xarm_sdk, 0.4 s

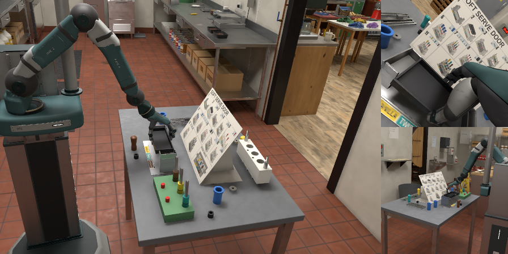R 132 527 954, 4 -1 -100, 10 100 0, 74, tips 15 3 125, 21 92 126, 4 92 126. Base. Camera 1330 151 1714, -80 35 -49, 36 93 7
arm.set_servo_cartesian([131.6, 527.2, 953.9, -179.9, 2.6, 174.3])
arm.set_gripper_position(657)
arm.move_thumb(15.3, 3.0, 124.7)
arm.move_index(20.8, 91.9, 125.6)
arm.move_middle(4.3, 92.5, 125.6)
base.move(0.0, 0.0, 0.0)

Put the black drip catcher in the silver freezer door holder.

arm.set_servo_cartesian([131.2, 526.7, 943.7, -179.9, 2.6, 174.3])
arm.set_gripper_position(524)
arm.move_thumb(16.3, 30.5, 122.6)
arm.move_index(20.3, 73.9, 125.6)
arm.move_middle(4.4, 82.6, 125.1)
